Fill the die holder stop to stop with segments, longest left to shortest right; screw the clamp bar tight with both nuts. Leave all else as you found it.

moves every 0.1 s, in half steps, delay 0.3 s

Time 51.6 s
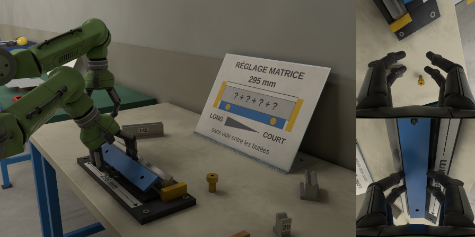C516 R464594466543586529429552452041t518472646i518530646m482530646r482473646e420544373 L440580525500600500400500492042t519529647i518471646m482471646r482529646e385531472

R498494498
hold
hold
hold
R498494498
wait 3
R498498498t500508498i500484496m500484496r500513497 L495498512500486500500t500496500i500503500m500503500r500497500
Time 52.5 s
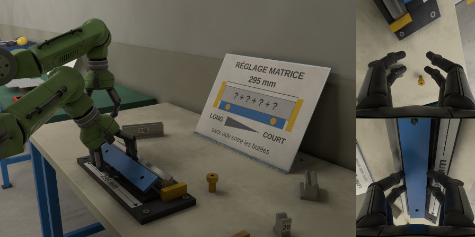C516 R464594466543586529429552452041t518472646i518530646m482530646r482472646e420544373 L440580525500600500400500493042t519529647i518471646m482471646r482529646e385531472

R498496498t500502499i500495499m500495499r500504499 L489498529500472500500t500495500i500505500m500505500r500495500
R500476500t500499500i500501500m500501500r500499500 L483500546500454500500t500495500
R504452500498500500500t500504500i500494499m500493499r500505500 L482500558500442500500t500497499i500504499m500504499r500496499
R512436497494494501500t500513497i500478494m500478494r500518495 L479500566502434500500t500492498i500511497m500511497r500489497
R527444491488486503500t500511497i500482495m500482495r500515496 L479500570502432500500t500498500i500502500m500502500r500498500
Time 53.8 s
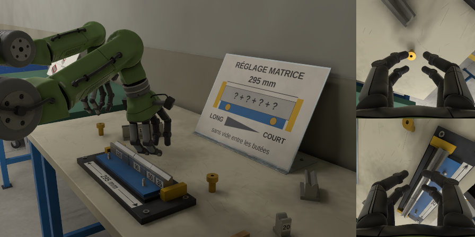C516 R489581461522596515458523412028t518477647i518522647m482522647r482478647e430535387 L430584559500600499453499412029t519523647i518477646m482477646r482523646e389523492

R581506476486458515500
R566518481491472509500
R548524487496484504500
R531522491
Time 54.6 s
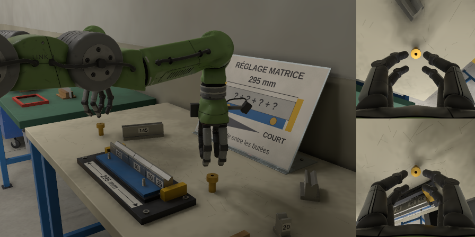C516 R520586454500600500507500400030t518477647i518522647m482522647r482477647e460519404 L429587562500600500455500411029t519523647i518477646m482477646r482523646e389523495

hold
hold
R500500498 L502498496
R500500496
hold
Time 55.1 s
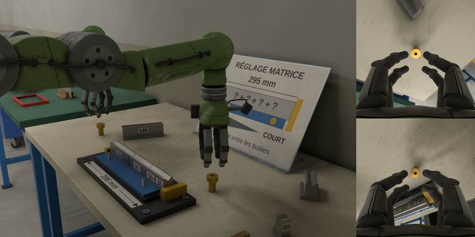C516 R520586453500600500507500400030t518477647i518522647m482522647r482477647e461519404 L429587562500600500455500411029t519523647i518477646m482477646r482523646e389523495

hold
hold
R498518498t500505500i500495500m500494500r500505500 L498516496t500494500i500504500m500504500r500496500
R498536500 L498534496
R498542500t500505500i500494500r500505500 L500542496t500494500i500504500m500504500r500495500
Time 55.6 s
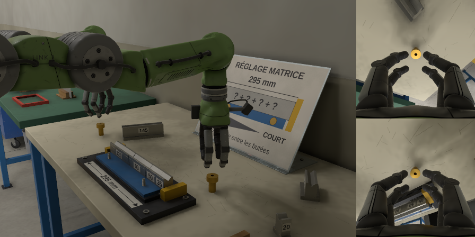C516 R521586453500600500507500400030t518477647i518522647m482522647r482477647e461520404 L429587562500600500455500411029t519523647i518477646m482477646r482523646e390523495

R500536498t500505500i500494500m500494500r500505500 L500536498t500495500i500504500m500504500r500495500
R498534498t500505500i500494500m500495500r500505500 L500530498t500495500i500504500m500504500r500496500
R498528498t500505500r500505500 L498524498i500504500m500504500r500495500
R498514498t500503499i500496498m500496498r500504498 L498514498i500504500m500504500r500495500
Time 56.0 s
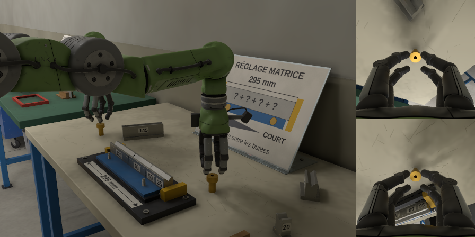C516 R521592454500600500507500400020t518481647i518518647m482517647r482481647e461522404 L429593561500600500455500411020t519517647i518481646m482480646r482519646e390525495

Rt500506498i500491497m500490497r500509497 L498504498i500501500m500501500r500499500
R498498496t500501500i500499500m500499500r500501500 Lt500496498i500504498m500504498r500496498
Rt500498501i500502501m500502501r500498501 Lt500492497i500509497m500509497r500492497
Rt500501499i500498499m500498499r500503499 Lt500491497i500510496m500510496r500490496
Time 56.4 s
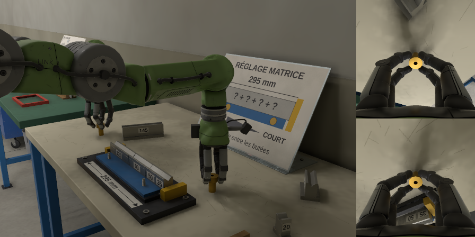C516 R521598454500600500507500400010t518487647i518513647m482513647r482486647e461524405 L429598561500600500455500411012t519512647i518484646m482484646r482515646e390527495

Rt500506497i500492496m500492496r500509496 Lt500497499i500505499m500504499r500496499
Rt500509497i500488495m500488495r500512495 Lt500498499i500504499m500503499r500496498
Rt500507497 Lt499497499i500505499m500504499r500495499
Li500505498r500495498
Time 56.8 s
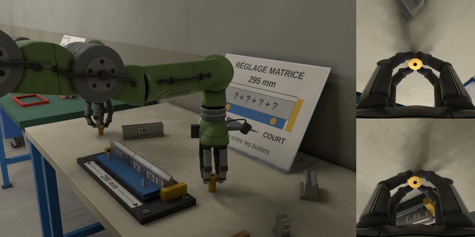C516 R520598453500600500507500400008t518487646i518511646m482511646r482487646e461524404 L429599562500600500455500411001t519507645i518490645m482490645r482510645e390527495

Rt500506498i500489496r500510497 Lt499496499i500505498m500505499
Ri500492497r500508497 Lt500495498i500506498m500506498r500494498
hold
R498494498t499506498i500491497m500492497r500508497 L498494496t500495498i500507498m500506498r500494498
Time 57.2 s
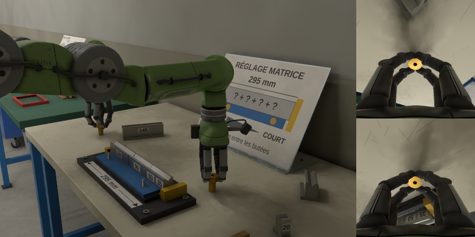C516 R521598453500600500507500400000t519492645i518507645m482506644r482492644e461524404 L429599562500600500455500411000t519506645i518491645m482491644r482508645e390527495

R498474498 L498472496i500507497m500506497r500494497e500500500
R498452498 L500448496t499494498i500508497m500507497r500493497
R496434496 L500428496m500508497r500492497
R490428495500494502500 L501422486500494500500t499493497i500510496m500508497r500491497
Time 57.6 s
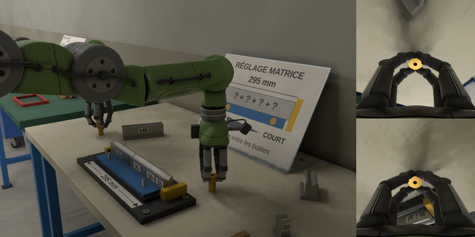C516 R520598453500600500507500400000t519492645i518507645m482506644r482492645e461524404 L429598561500600500455500411000t519506645i518491645m482492645r482507645e390527495

R473438491500476500500 L511438457500480500500m500509497
R447460486500458500500 L520462426500466500500t499493497m500509496r500491496
R429482485498444502500 L527482398498454500500
R421494484498436502500 L530492383498444500500
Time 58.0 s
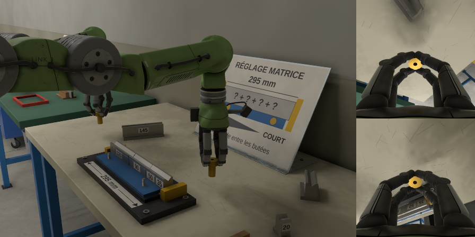C516 R520588454501600501508501400000t519492646i518506645m482506645r482492645e460520403 L430587561500600500455500411000t519505645i518492645m482493645r482507644e389524494

R419500482500432502500 L533502375498440500500
R417502483500432500500 L535504375498440500500e483506432
R419504484498432500500e447514468 L533502375498442500500e484512440
R419504486498432502500e453528469 L533502375498440500500e485518446
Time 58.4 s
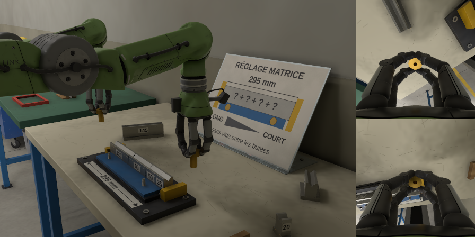C516 R507580451501600500545500411000t519492646i518506645m482506645r482492645e450520398 L435580542500600501486501401000t519505646i518492645m482493645r482506645e387523480

R425504486498438502500e459532472 L535504377498440500500
R437500487500448502500e466526474 L535502381498442500500
R453500491500462502500 L530500390498448500500
R469502493500474502500 L524502408498456500500
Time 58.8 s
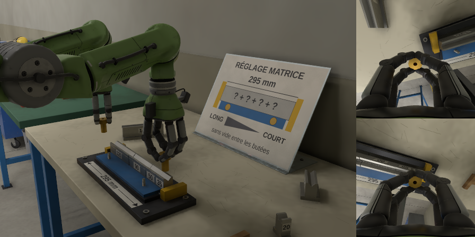C516 R490581448501600501582500443000t519492646i518506645m482506645r482492645e438524390 L442581515500600501529501404000t519505646i518492645m482493645r482506645e382526466

R484500496t499507497i501491495m501493497r501509496 L517502433498468500500
R492500497498496500500 L511502457498480500500
L504500478498490500500
R498498500500500502500 L501498492
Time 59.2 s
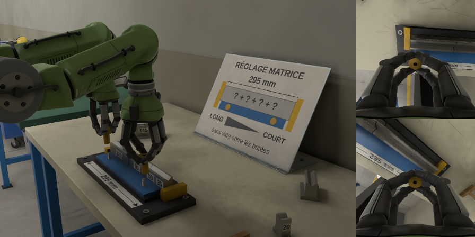C516 R480581446500600501595500470000t519492646i518506645m482506645r482492645e432527385 L449581493500600501563501422000t519505646i518492645m482493645r482506645e379524459

hold
L498498498
hold
hold
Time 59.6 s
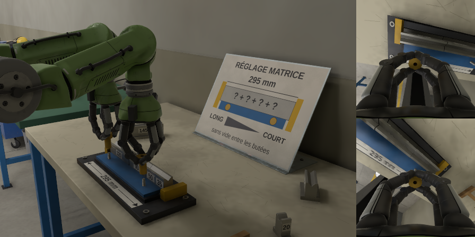C516 R479581446500600500596500471000t519492645i518506645m482506645r482492645e431527385 L450582487500600501570501428000t519505646i518492645m482493645r482506645e379523458

hold
L496500500
Ri501491496m501492497r501509497
Ri501491496m501492497r501509497
Ri501491496m501492497r501508497
Ri501491496m501492496r501508496
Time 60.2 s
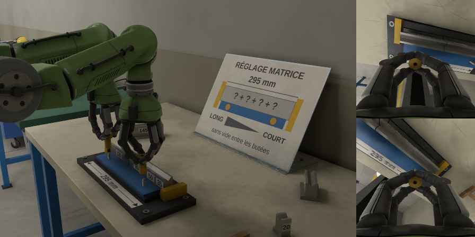C516 R479581446500600500596500471000t519493645i518506645m482506645r482492645e432527385 L450582487500600500570500428000t519505646i518492645m482493645r482506645e379523458

R498502498500500498500i501491496m501492496r501508496 L500500498
R498506498i501491496m501492496r501508496e498500500 L500504498e502514500
R498508498i500489495m500490495r500510495e500496500 L498506498e502520500
R500508500e500494500 L498508498e500516500
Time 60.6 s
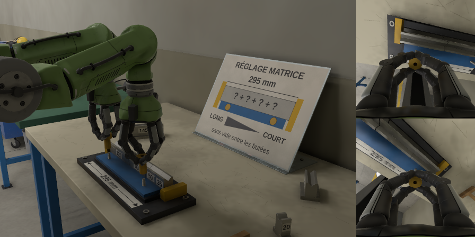C516 R479581446500600500596500471000t519493645i518506645m482506645r482492645e432527385 L450582487500600500570500428000t519505646i518492645m482493645r482506645e379523458

R498508500 L500508498
R498508498 L500508498
R498508498 L498508500
R500508498 L496508500
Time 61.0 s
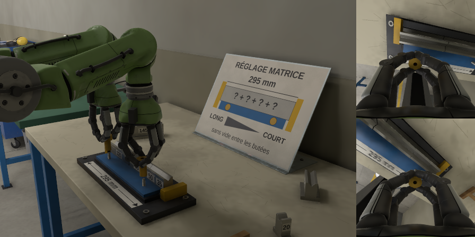C516 R479583446500600500596500471000t519493645i518506645m482505645r482493645e431526385 L450583487500600500570500428000t519505646i518492645m482493645r482506645e379526458

R498508498 L498508498
R498508498 L498508498
R498508500 L498508498
R498508500 L498508500
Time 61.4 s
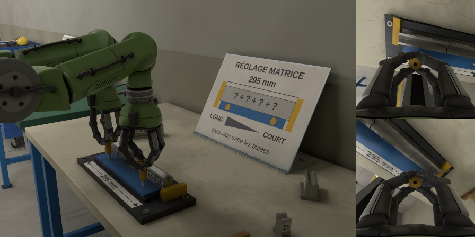C516 R479585446500600500596500471000t519492645i518506645m482505645r482493645e431527385 L450586487500600500570501428000t519505646i518492645m482493645r482506645e379527458

R498508498 L498508500
R498508498 L498508498
R498506498 L498506498
hold
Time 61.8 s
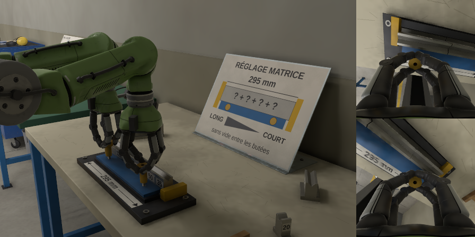C516 R479588446500600500596500471000t519492645i518506645m482505645r482493645e431528385 L450588487500600500569500428000t519505646i518492645m482493645r482506645e379528458

hold
R498502498500524500500t500510495i500485493m500485493r500514493 L496502498500524500500t499489495i500515493m500513494r500487494
R498502498500552500500t500511495i500484492m500484492r500516493 L496502498500552500500t499488494i500516492m500514493r500486493
R498502498500582500500 L498502498500582500500
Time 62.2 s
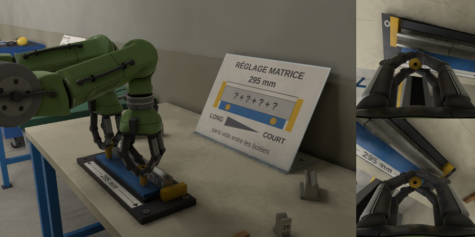C516 R479589446500600500596500471000t519493645i518506645m482505645r482493645e431528385 L451589487500600501570500428000t519505646i518492645m482494644r482505644e379528458

R498502500500604500500t499511495i500484492 L498502498500604500500i500516492m500513494r500486493
R498502500500614500500 L498500498500614500500
R498502500500618500500 L498502498500618502500
R498502500502618500500 L498502498500618502500
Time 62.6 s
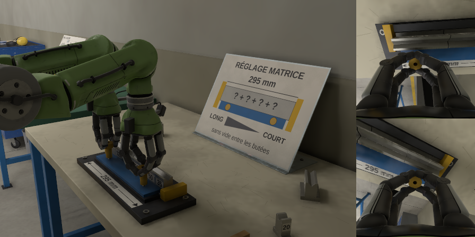C516 R479589446500600500581500441000t519493645i518505645m482505645r482493645e431530385 L451589487500600501541500409000t520502645i518493645m482496643r482505644e379530458

R500502498502618500500 L498500498500616500500
R500502498500618500500 L498500498500616500500
R500502500500618500500 L498502498500618502500
R500502498500618500500 L498502498500616502500
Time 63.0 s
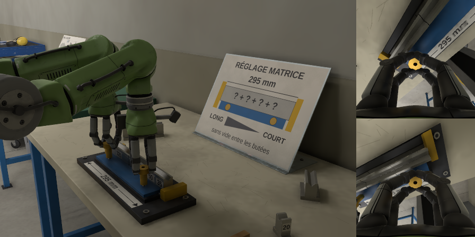C516 R479589446501600501510500400000t519493645i518505645m482505645r482494645e431534385 L450589487500600501459501409000t520502645i518493645m482496644r482505644e379533458

R500502498500618500500 L498502498500616500500
R500502498500618500500 L498502498500618500500
R500502498500618500500 L498500498500618502500
R500502498502618500500 L498500496500618502500
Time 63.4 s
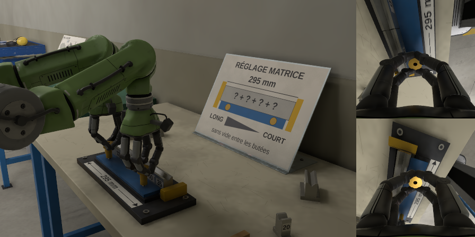C516 R479589446501600501431501428000t519493645i518505645m482505645r482494645e432538386 L450589488500600501404500471000t520502645i518493645m482496644r482505644e380536458

R500502498502618500500 L498502496500616500500
R500502496500618502500 L496502496500616500500
R500502496500618502500 L496502496502616500500
R500502496500618500500 L496502498502618502500
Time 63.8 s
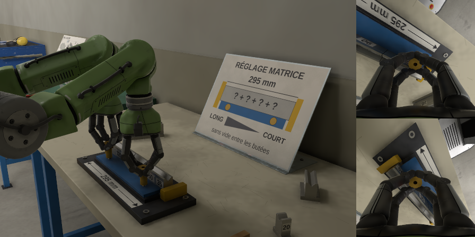C516 R479589446501600500400501505000t519494645i518505645m482505645r482494645e432542386 L451589488500600500416500554000t520502645i518493645m482496644r482505644e380539458

R500502496500618500500 L496502498502616502500
R500502496500618500500 L496502498500618502500
R500502496500618500500 L496502498500618500500
R498502496500618500500 L496502498500616500500
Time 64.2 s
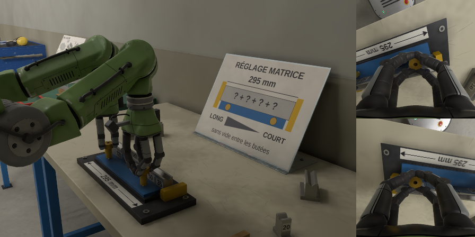C516 R479589446500600500438500578000t519494645i518505645m482506645r482494645e433546387 L451589488501600500486500599000t520502645i518493645m482496644r482505644e380542458

R498502496502618500500 L496502498502616500500
R498502496502618500500 L496502498502616502500
R498502496500614500500r500515492 L496502498500612502500
R498502498500594502500t499505497i500490495m500490495r500509495 L496500498500594500500t499497498i500509496m500505497r500492496
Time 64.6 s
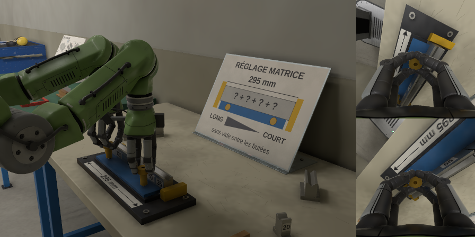C516 R479589446500600500519500598000t519494645i518506645m482506645r482494645e433549388 L451589487501600500566500575000t520502645i518493645m482497644r482505644e381545459

R498500498500568500500t499495500i500503499m500503499r500497499 L496498498500568500500t499508501i500497500m500493501r500504500
R498500496500538500500t499489501i500512501m500512501r500488501 L498498498500536500500t499515502i500489502m500485503r500513502
Rt499488502i500514502m500514502r500487502 Lt499516502i500487502m500484503r500514502
Rt500489502i500514503m500514503r500487503 Lt499514501i500487502m500485503r500513502
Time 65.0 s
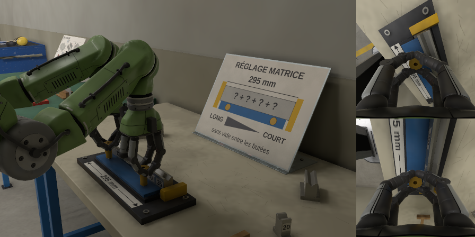C516 R479589446500600500583500556000t519493645i518506645m482505645r482494645e434552389 L451589487500600500600500506000t520503645i518493645m482497644r482505644e382548459

Rt500496500i500509501m500506501r500494501 Lt499506500i500494501m500493501r500506501
R498498500500496500500i500502500m500501500r500499500 L498498500500496500500t499500500i500499500m500499500r500501500
R498496500500478500500t500502500i500499500r500501500 L500496500500476500500t500498500r500499500
R498494500500452500500i500498500e498486498 L500494500500450500500t500498500e502498500
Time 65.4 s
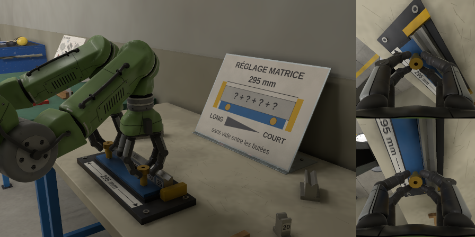C516 R479589446500600500591500541021t518481647i518518646m482518647r482482646e434552388 L450589487500600500600500490022t519519647i518482646m482482646r482518646e382548459

R498496500500422500500 L498494500500420500500
R498498500500398500500 L498496500500396500500
R498500498500388500500 L498500498500384500500
R498498498500386498500 L498498498500382500500
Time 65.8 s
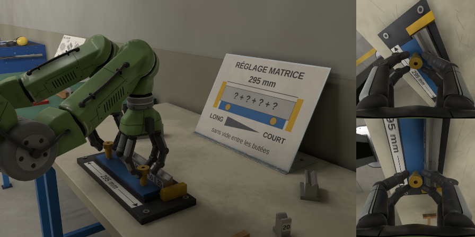C516 R479589446500600500583500556023t518481647i518520647m482520647r482481647e434551388 L451589487500600500600500509023t518520647i518480647m482480646r482520646e382548459

R500498498500386498500 L498500498500384500500
R498500500500384500500 L498500500500382500500
R498500500500386500500 L498500500500382500500
R498498498500386500500 L500498500500384500500
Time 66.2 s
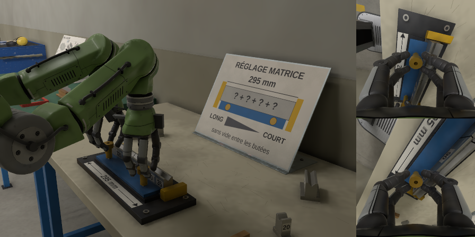C516 R479589446500600500518500598022t518481647i518520647m482519647r482481647e433548388 L451588487500600500563500578023t518519647i518480647m482481646r482519646e381544459

R498498498498384498500 L498498498500382500500
R498498500500386498500 L498498498500382500500
R498498500500386500500 L498498498500382500500
R500498498500386500500 L498498498500382498500
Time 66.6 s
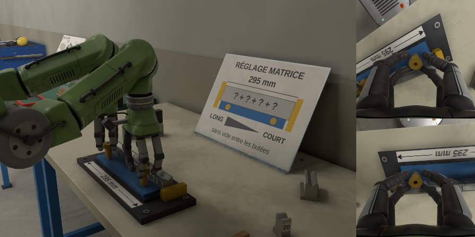C516 R479589446500600500438500579022t518481647i518519647m482519647r482481647e433546387 L451589488500600500481500598023t518519647i518480647m482481646r482519646e381540458

R498500498500386500500 L498500500502384498500
R498500498500384498500 L498500500500384500500
R498500498500384498500 L498498498500382500500
R498498500500386500500 L498498498500382500500
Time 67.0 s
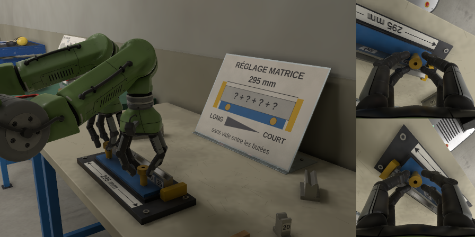C516 R479588446500600500400500506022t518481647i518519647m482519647r482481647e432542387 L451588487500600500413500549023t518519647i518480647m482481646r482519646e380536458

R498498498498386500500e502492500 L500500498500382498500e500488500
R500498498500386498500e500502502 L500498500500382498500e500500500
R500500500500386498500 L498498500500384500500
R498500500500384500500 L498498500500382500500e502502500
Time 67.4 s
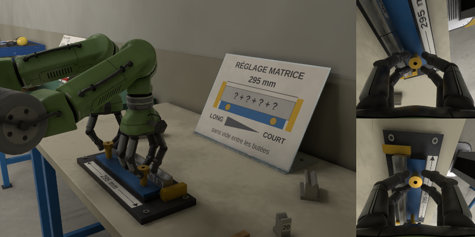C516 R479589446500600500429500429022t518481647i518519647m482519647r482481647e432539386 L450588487500600500406500465023t518519647i518480647m482481646r482519646e379531458

R498498498500384500500 L498498498500382500500
R498498498500386500500 L498498498500382498500e500504500
R498498498500386500500 L498500498500382498500
R498500498500390500500t500503500i500497500m500497500r500503500 L498500500500388500500t500497500i500503500m500502500r500498500e500504500
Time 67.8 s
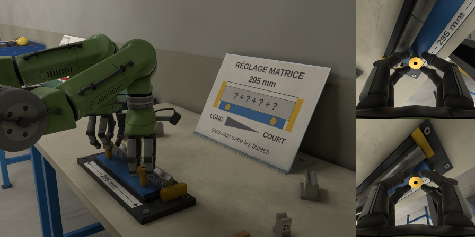C516 R479589446500600500506500400022t518481647i518519647m482519647r482481647e432538386 L450588488500600500465500406023t518519647i518480647m482481646r482519646e379531458

R498500498500408500500t500505500i500495500m500495500r500505500 L498500500500406500500t500495500i500505500m500505500r500496500
R498502500500434500500t500505500m500495500r500505500 L498502498500432500500t500495500i500505500
R500500500500464498500t500505500i500495500m500495500r500505500 L498502498500464500500t500495500i500505500m500505500r500496500
Rt500505500i500495500m500495500r500505500 L500500498500488500500t500495500i500505500m500505500r500496500
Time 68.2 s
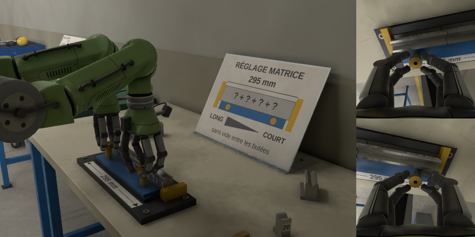C516 R479588446500600500578500438021t518482647i518519647m482519647r482481647e432534386 L450588487500600500548500412022t518519647i518481647m482481646r482519646e379531458

R498498498t500505500i500495500m500495500r500505500 Lt500495500i500505500m500505500r500496500
Rt500505500i500495500m500495500r500506500 Lt500495500i500505500m500505500r500496500
R498498498500504500500t500506500i500495500m500495500r500506500 L498500498500504500500t500495500i500505500m500505500r500496500
R498500498500524500500i500494500m500494500r500506500 L498500498500524500500t500494500i500506500m500505500r500496500
